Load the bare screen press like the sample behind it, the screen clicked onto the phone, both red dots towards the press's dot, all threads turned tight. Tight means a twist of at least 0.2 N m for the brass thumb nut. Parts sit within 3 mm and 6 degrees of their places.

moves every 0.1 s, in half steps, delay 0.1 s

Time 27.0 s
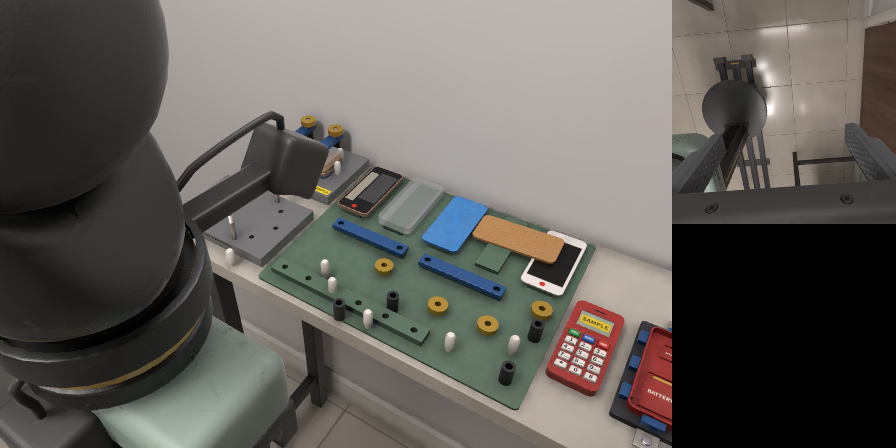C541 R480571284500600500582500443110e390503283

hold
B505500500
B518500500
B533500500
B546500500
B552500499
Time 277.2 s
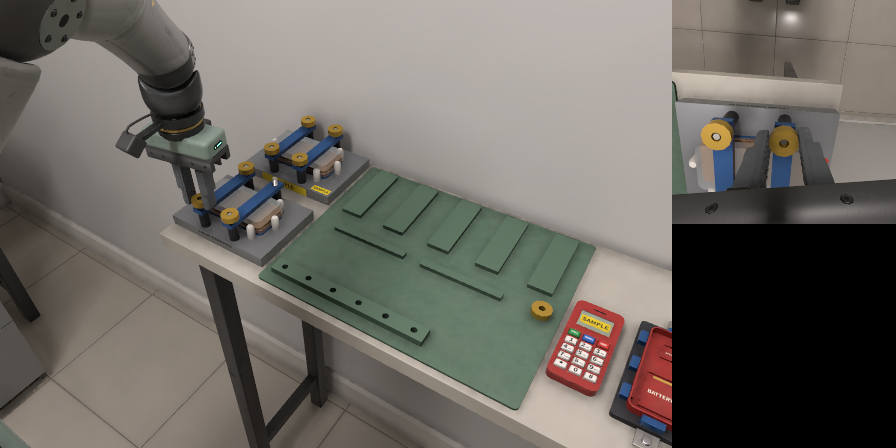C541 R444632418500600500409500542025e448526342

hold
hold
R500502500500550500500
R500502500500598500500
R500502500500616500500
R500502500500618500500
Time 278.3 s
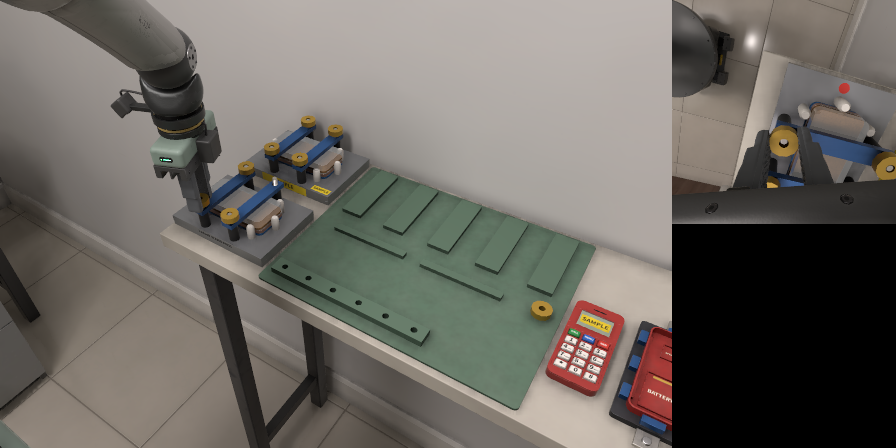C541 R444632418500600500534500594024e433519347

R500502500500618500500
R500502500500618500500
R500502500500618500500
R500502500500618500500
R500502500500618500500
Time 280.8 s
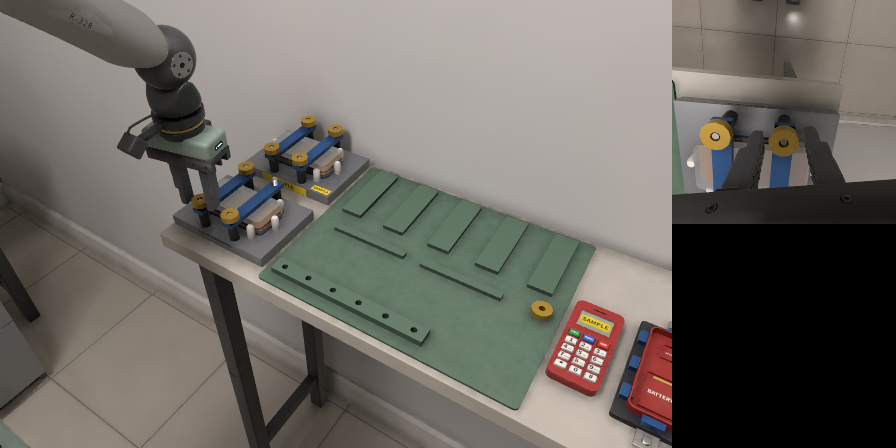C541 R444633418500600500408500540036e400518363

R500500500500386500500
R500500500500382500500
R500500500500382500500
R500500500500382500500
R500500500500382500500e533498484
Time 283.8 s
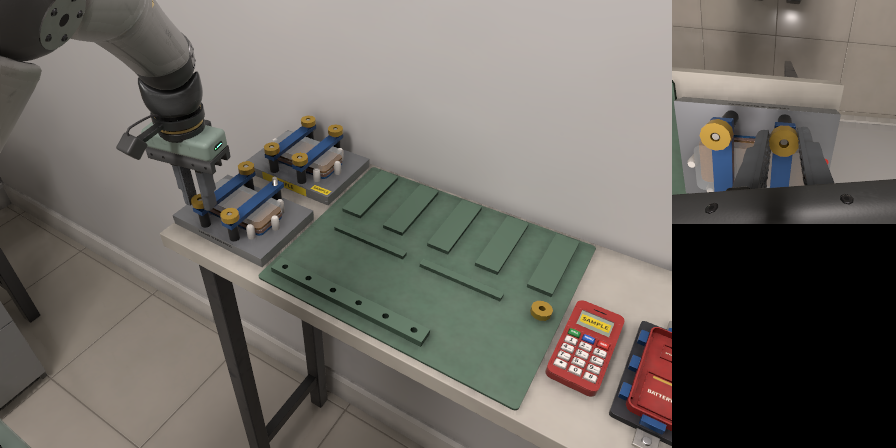C541 R444633418500600500409500541024e448526342

hold
R500500500500552500500
R500500500501602502500
R500500500501616502500
R500500500500616500500
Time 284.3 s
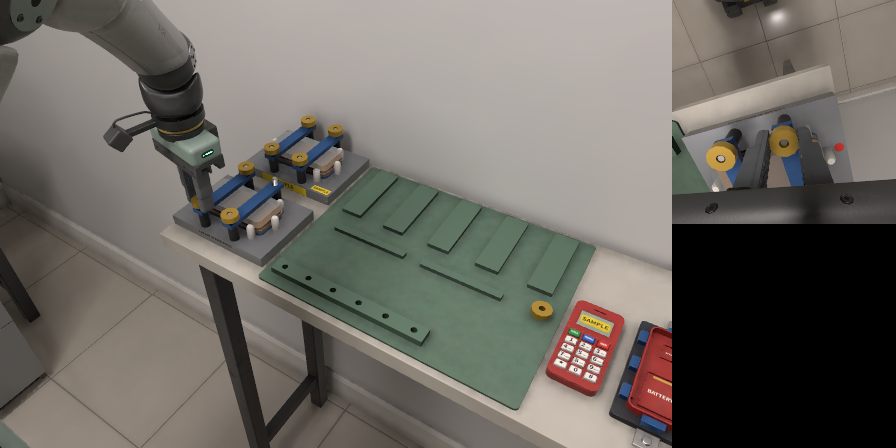C541 R444633418500600500439500579024e444524343

R500500500500618500500
R500500500500618500500
R500500500500618500500
R500500500500618500500
R500500500500618500500
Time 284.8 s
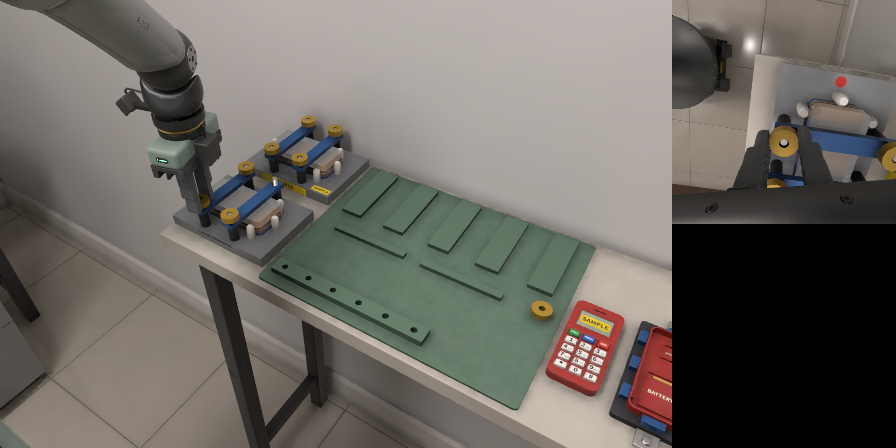C541 R444633418500600500545500589024e433519347

R500500500500618500500
R500500500500616500500
R500500500500616500500
R500500500500618500500
R500500500500618500500
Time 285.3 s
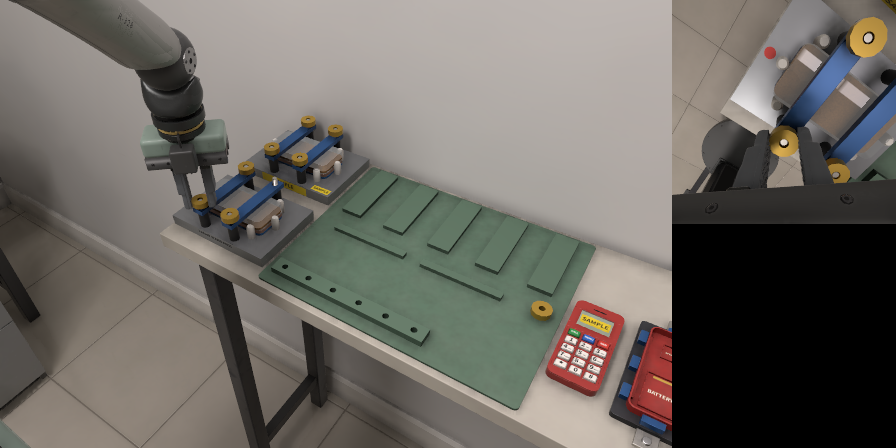C541 R444633418500600500600500499024e424517351

R500500500500618500500e480498509
R500500500500618500500
R500500500500618500500
R500500500500618500500
R500500500500618500500
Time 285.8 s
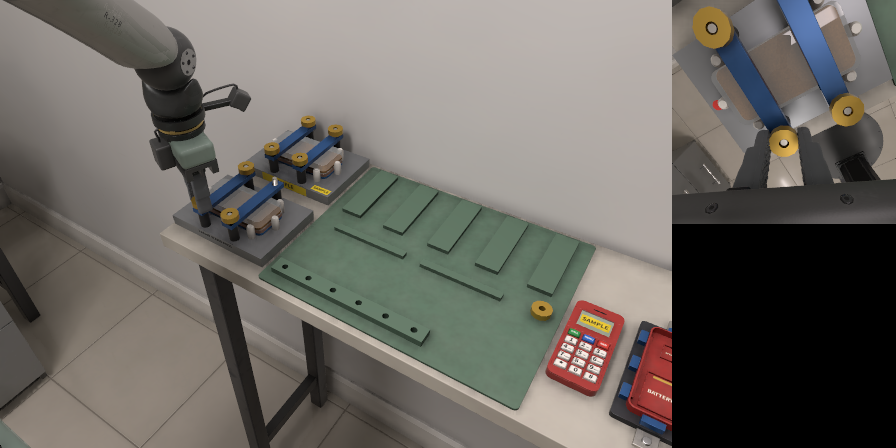C541 R444633418500600500542500409024e417516354

R500500500500618500500
R500500500500616500500
R500500500500616500500
R500500500500618500500
R500500500500618500500
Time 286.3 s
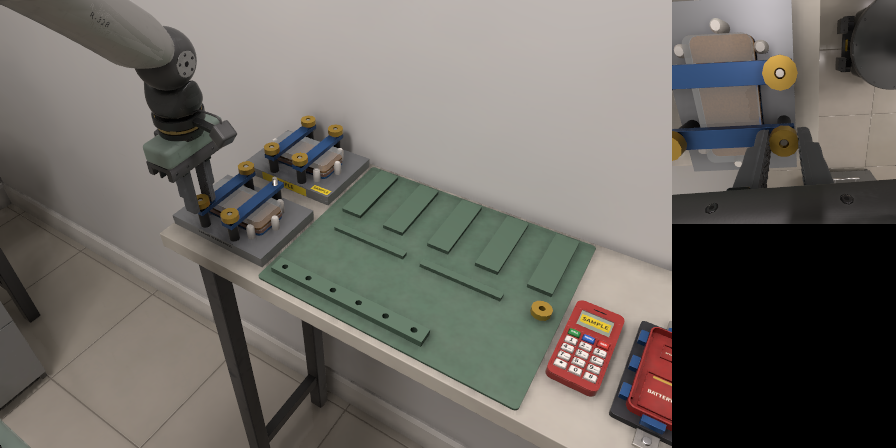C541 R444633418500600500437500423024e410517358

R500500500500618500500
R500500500500618500500
R500500500500618500500
R500500500500610500512
R500500500500568500500
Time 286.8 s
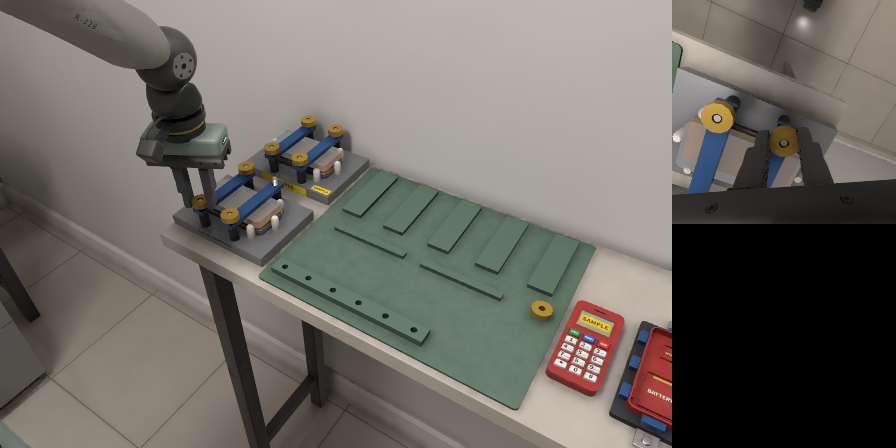C541 R444633418500600500403500523024e402518362

R500500500500524500500
hold
R500500500500490500500
R500500500500448500500
R500500500500406500500
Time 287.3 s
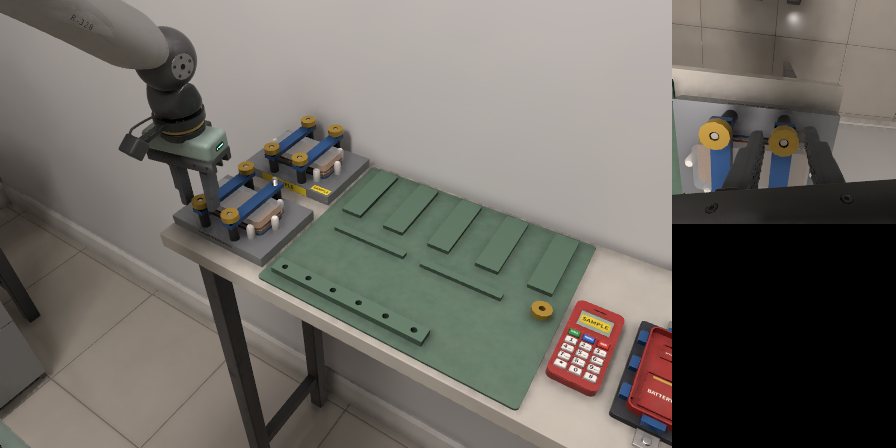C541 R444633418500600500406500535036e400518363

R500500500500386500500
R500500500500382500500
R500500500500382500500
R500500500500382500500
R500500500500384500500
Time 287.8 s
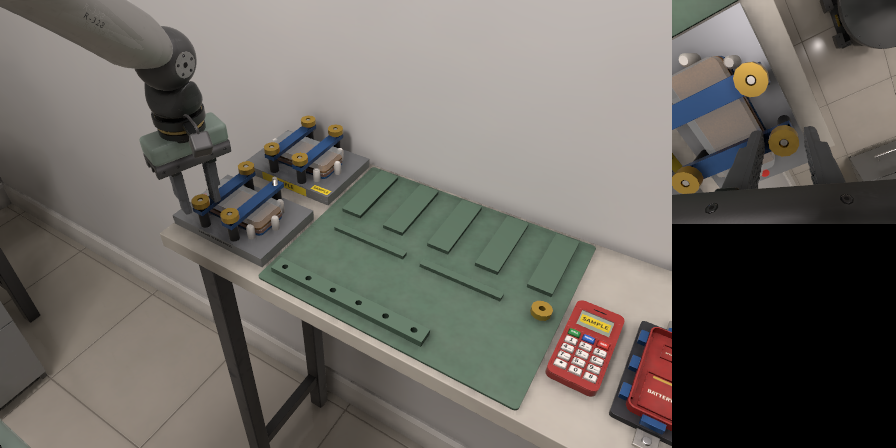C541 R444633418500600500425500433036e407517359

R500500500500382500500e532498483
R500500500500382500500
R502500499500384500500
R500500500500382500500
R500500500500382500500
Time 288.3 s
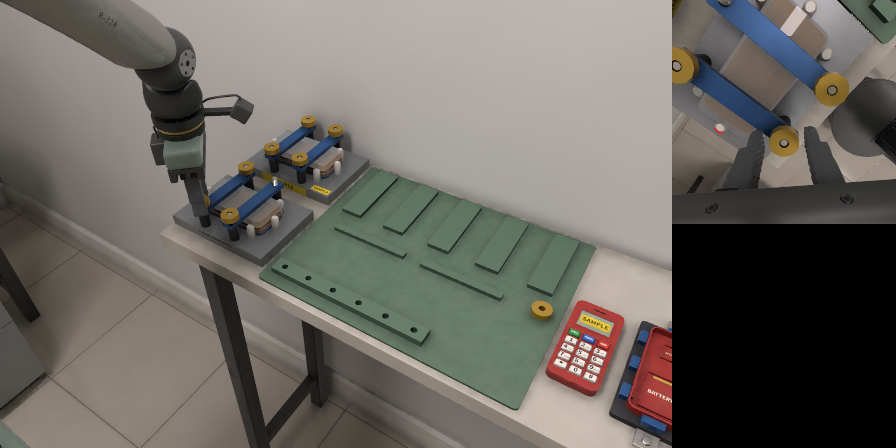C541 R444633418500600500527500404036e415516355

R500500500500382500500
R500500500500382500500
R500500500500382500500
R500500500500382500500
R500500500500384500500
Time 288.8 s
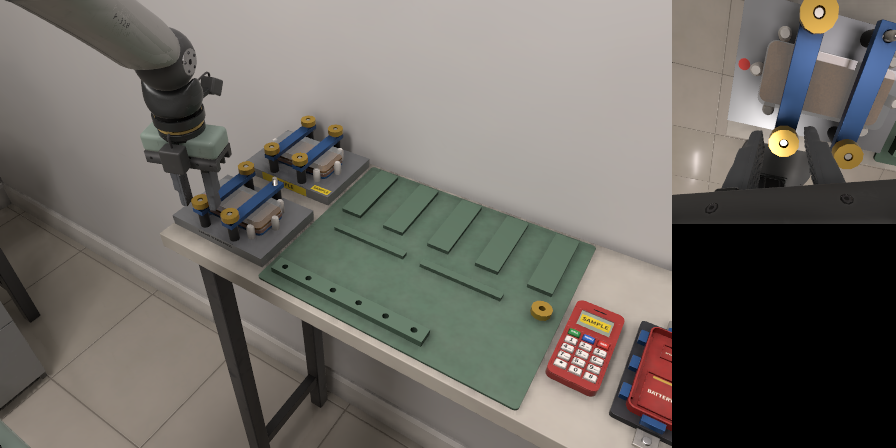C541 R444633418500600501599500483036e422517352

R500500500499384498500
R499500498499382498500
R500500500500382500500
R500502500500382500500e541512486
R500500500500382500500
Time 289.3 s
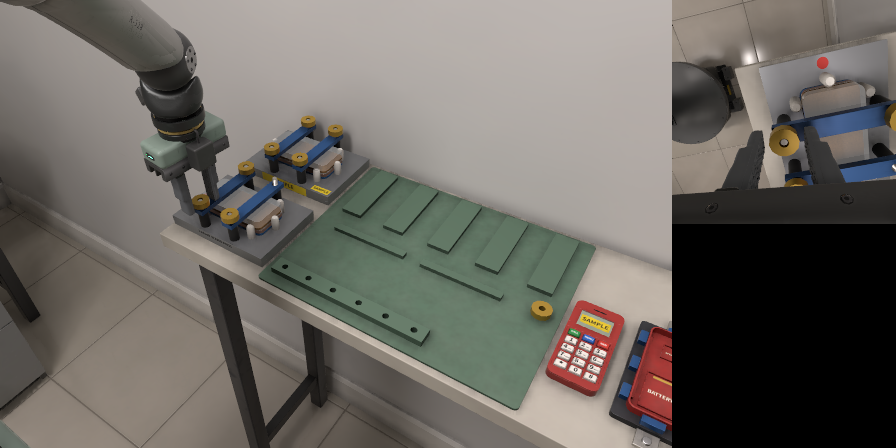C541 R444633418500600500558500581036e430518348

R500500500500382500500
R500500500500384500500
R500500500500384500500
R500500500500382500500
R500502500500382500500
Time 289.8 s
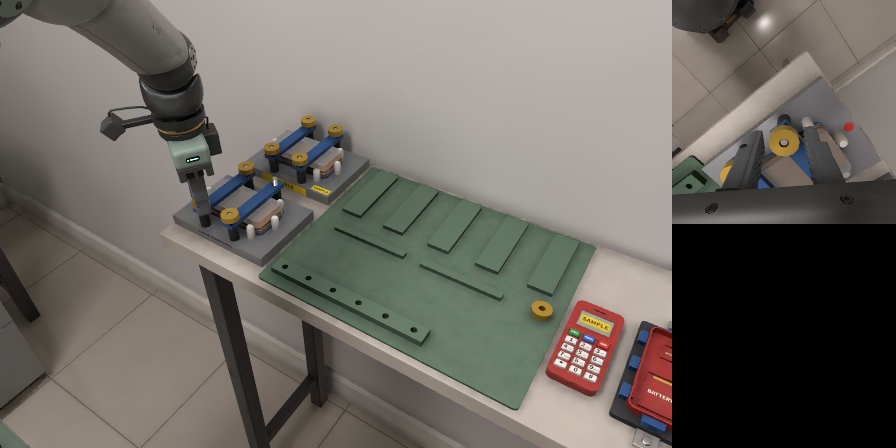C541 R444633418500600500452500588036e441522344

R500500500500390500464
R500500500500432500500
hold
hold
hold
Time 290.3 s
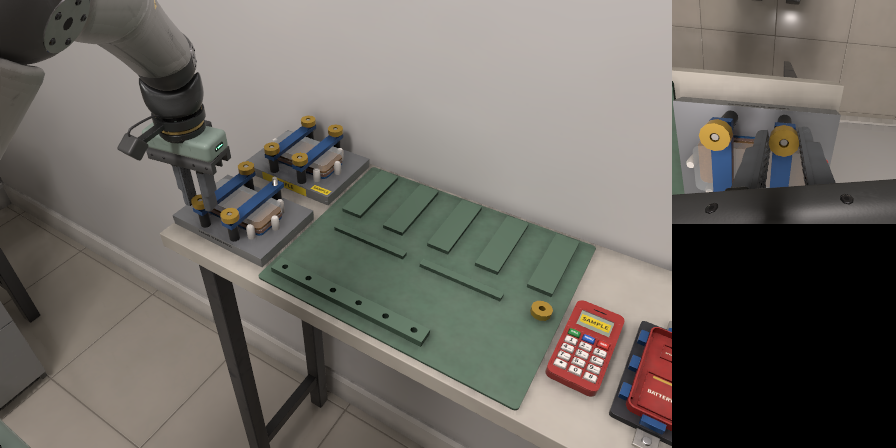C541 R444633418500600500409500542026e448526342

R500500500500500500500
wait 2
R500500500500548500500
R500500500500598500500
R500500500500614500500
R500500500500614500500
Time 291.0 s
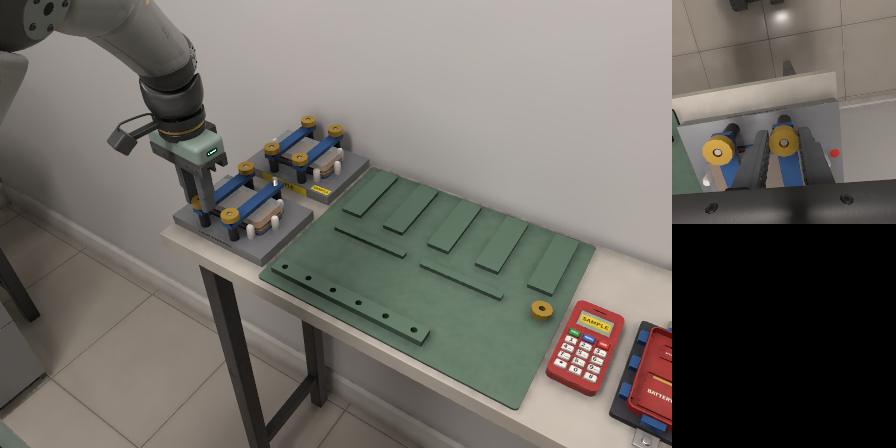C541 R444633418500600500430500571026e444524343

R500500500500614500500
R500500500500614500500
R500500500500614500500
R500500500500614500500
R500500500500614500500
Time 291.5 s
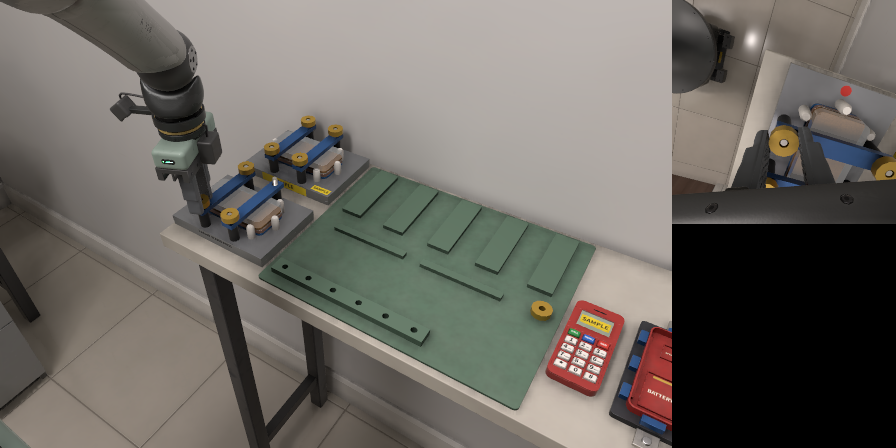C541 R444633418500600500530500595026e434520347

R500500500500614500500
R500500500500614500500
R500500500500614500500
R500500500500614500500
R500500500500614500500
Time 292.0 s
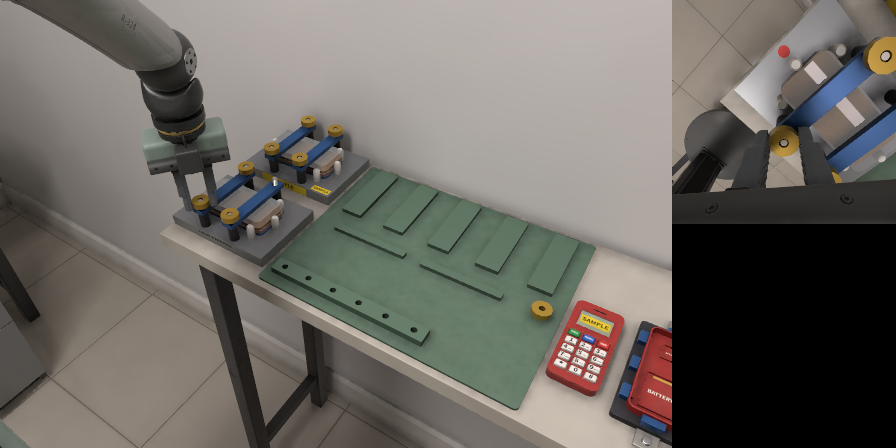C541 R444633418500600500598500517026e425517351

R500500500500614500500
R500500500500614500500
R500500500500614500500
R500500500500614500500e483500510
R500500500500614500500
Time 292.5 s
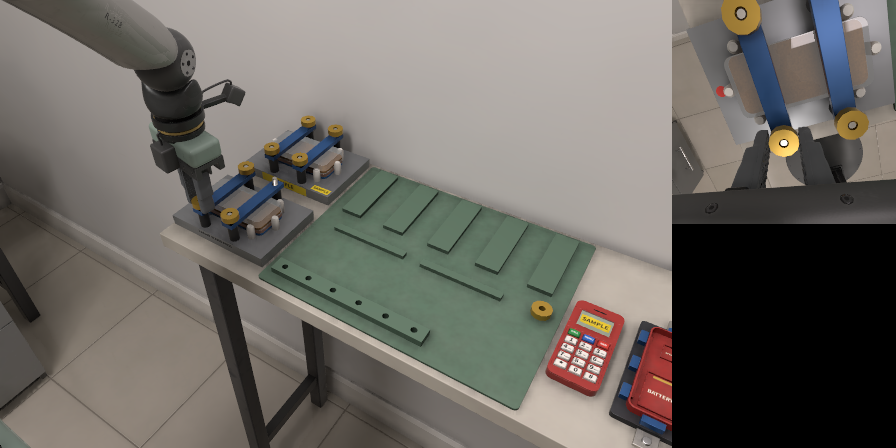C541 R444633418500600500561500421026e417516354

R500500500500616500500
R500500500500616500500
R500500500500610500500
R500500500500582500500
R500500500500554500500
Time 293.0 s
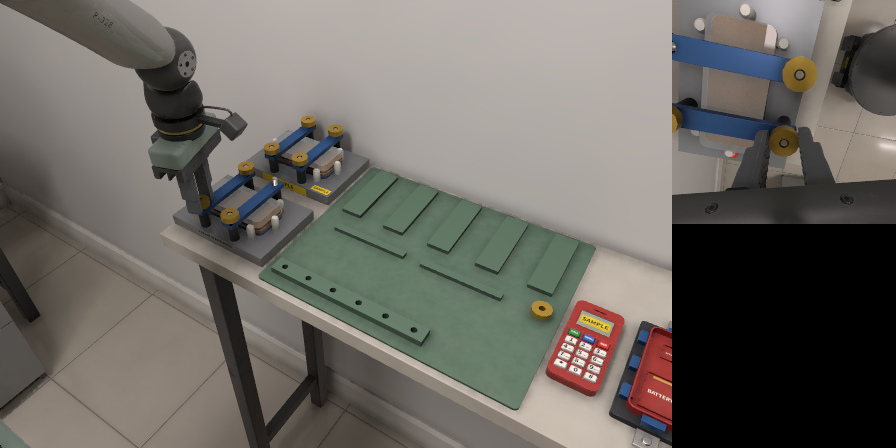C541 R444633418500600500460500409025e411517357

R500500500500500500500
hold
hold
hold
hold
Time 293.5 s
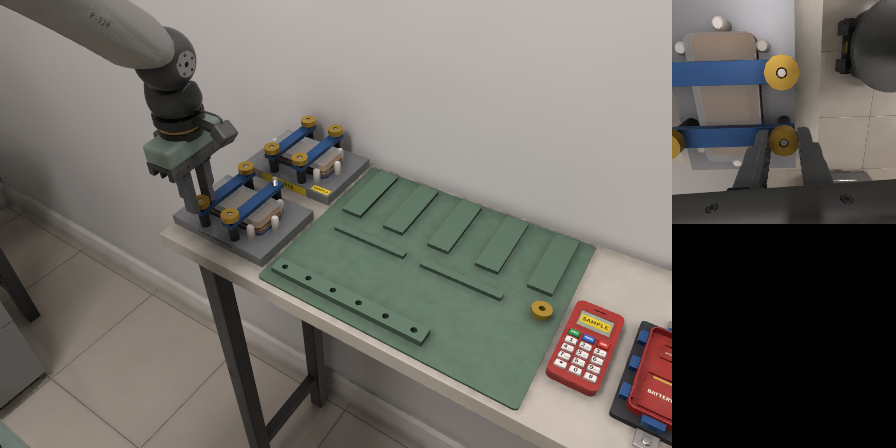C541 R444633418500600500448500415024e410517358

R500500500500498500512
hold
hold
R502490499
R503474498
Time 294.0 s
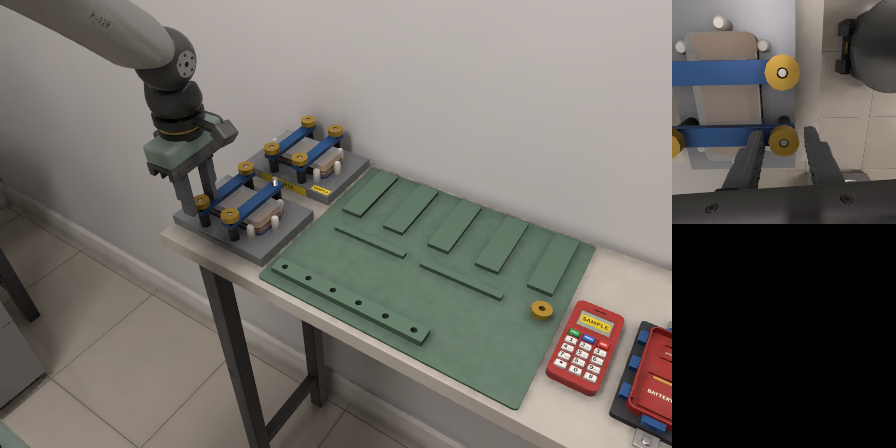C541 R444633418500600500449500414036e410517358

R526468489
R564470477500498500500
R589478467
R596488462500498500506
R597494461500496500500
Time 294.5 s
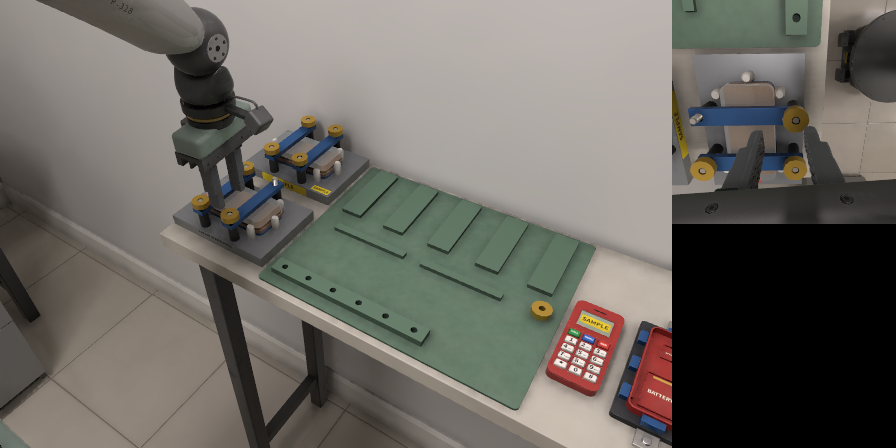C541 R459626413500600500450500414036e414515354

R599498460
R599498460500498500500
R598500462
R598502462500498500500
R597504461500496500500
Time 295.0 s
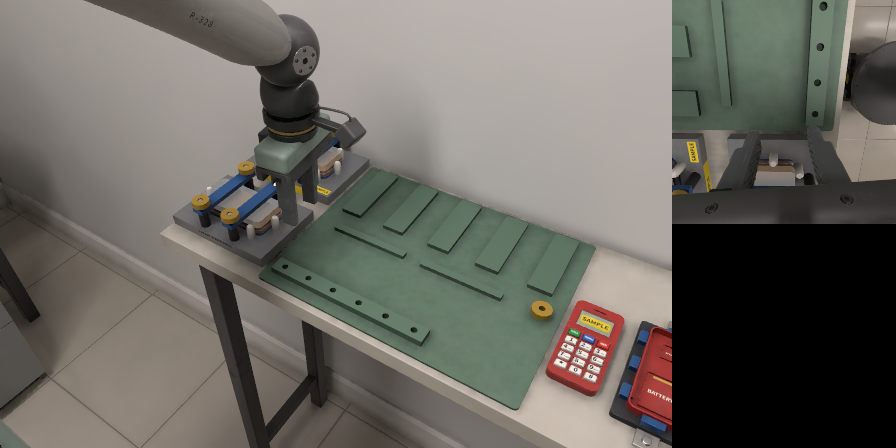C541 R486625402499600500452499412042e426519353

R599504460
R599504460500498497500
R597508461500496497500
R597508461
R598510462500498500500
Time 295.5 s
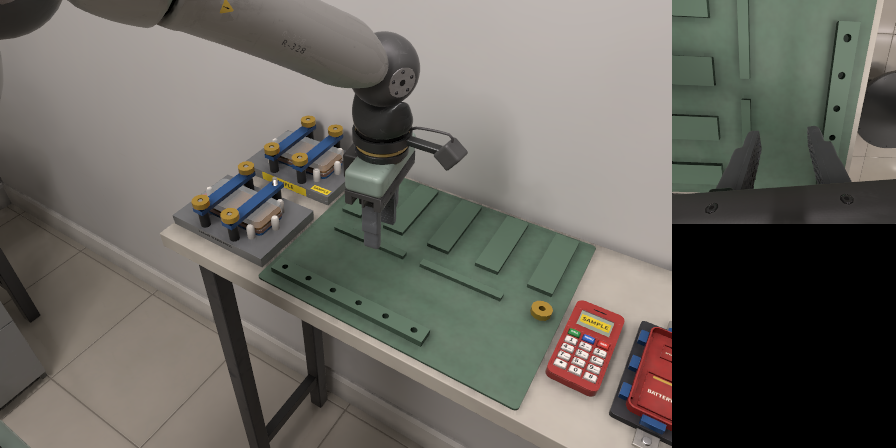C541 R513627391500600500455500411042e441526352

R598510462500498500500
R597512461500498500500
R597514461500498500500
R596518462500496500500
R596522462
